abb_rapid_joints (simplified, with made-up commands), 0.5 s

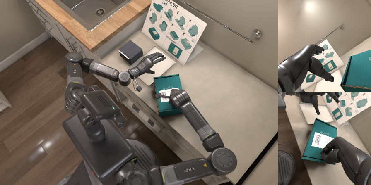R joints 95 29 -91 109 76 -64 43, 434 2 885, -20 -4 -98, 72 67 -18, 0, tips 14 41 123, 21 51 125, 4 49 125, -12 50 122, -28 53 109. L joints 52 66 -72 128 -31 -55 98, 531 224 917, 78 -9 -62, -61 6 -79, 96, tips 15 12 123, 21 -106 124, 4 -106 125, -13 -107 121, -28 -102 104. Torso joints 228. Base. Camera 65 -318 1979, 22 40 -89, 78 -63 -9
T_ROB_R: MoveAbsJ [95.3,29.4,-91.3,109.3,76.0,-64.3,42.7], v10, fine, tool0;
T_ROB_R: g_MoveTo 0.0;
T_ROB_R: Set_thumb [13.9,41.2,123.2];
T_ROB_R: Set_index [21.1,50.6,125.4];
T_ROB_R: Set_middle [4.0,49.4,125.2];
T_ROB_R: Set_ring [-12.4,50.5,121.7];
T_ROB_R: Set_little [-27.6,52.9,109.3];
T_ROB_L: MoveAbsJ [51.7,65.7,-71.7,127.5,-31.2,-54.8,98.3], v10, fine, tool0;
T_ROB_L: g_MoveTo 96.0;
T_ROB_L: Set_thumb [14.7,12.1,123.0];
T_ROB_L: Set_index [21.4,-105.9,123.9];
T_ROB_L: Set_middle [3.8,-106.2,124.9];
T_ROB_L: Set_ring [-12.7,-106.9,121.4];
T_ROB_L: Set_little [-27.8,-102.0,103.5];
Set_torso [228.4];
Set_base [0.0,0.0,0.0];

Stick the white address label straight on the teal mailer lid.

T_ROB_R: MoveAbsJ [95.9,16.2,-92.2,100.5,74.5,-64.5,47.6], v150, fine, tool0;
T_ROB_R: Set_thumb [14.5,42.2,122.4];
T_ROB_R: Set_index [21.6,49.4,125.3];
T_ROB_R: Set_middle [4.1,49.0,125.0];
T_ROB_R: Set_ring [-12.4,51.0,121.7];
T_ROB_R: Set_little [-27.7,53.6,109.3];
T_ROB_L: MoveAbsJ [51.9,65.8,-71.6,127.8,-31.0,-54.9,98.1], v10, fine, tool0;
T_ROB_L: Set_thumb [14.8,12.6,123.0];
T_ROB_L: Set_index [21.3,-106.0,123.9];
T_ROB_L: Set_middle [3.8,-105.5,125.4];
T_ROB_L: Set_ring [-12.6,-107.1,121.3];
T_ROB_L: Set_little [-28.5,-104.8,101.7];
Set_torso [227.4];
Set_base [0.1,0.0,0.0];
